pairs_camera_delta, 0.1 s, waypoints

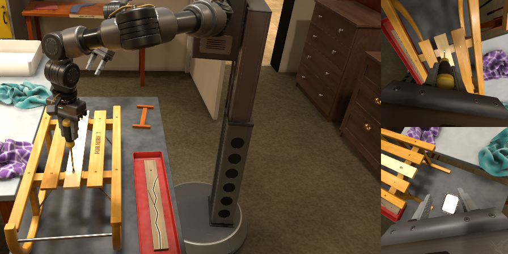R -441 -258 1667, -47 88 7, -71 -43 56, 62. L -377 21 1147, -8 84 54, -93 -26 27, 29. Base. Camera 1744, 8 -84 -54

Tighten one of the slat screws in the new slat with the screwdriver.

R: position x=+0 y=+0 z=+0 rotation rx=+0.4 ry=+0.1 rz=+0.1 | L: position x=-1 y=+2 z=+0 rotation rx=-3.8 ry=+36.0 rz=+23.7 grip=-29 | base forward=+0 left=+0 turn_left=+0.0
